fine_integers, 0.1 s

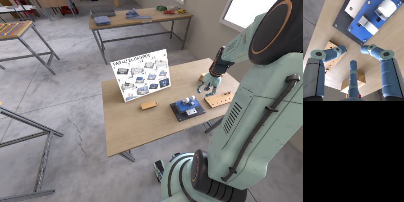R 345 -285 151, 1 -3 -100, 99 13 1, 38, tips 0 -27 147, 23 13 146, -23 13 147. Base. Camera 42 187 658, 55 -19 -81, -32 -95 0
34452,-28453,15132,20531,23357,-234,3755,0,-2721,14665,2290,1277,14613,-2343,1321,14657,0,0,0

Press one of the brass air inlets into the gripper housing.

34518,-33560,14481,19375,24315,-196,3775,0,-2718,14669,2297,1294,14608,-2365,1323,14653,-6,19,-1
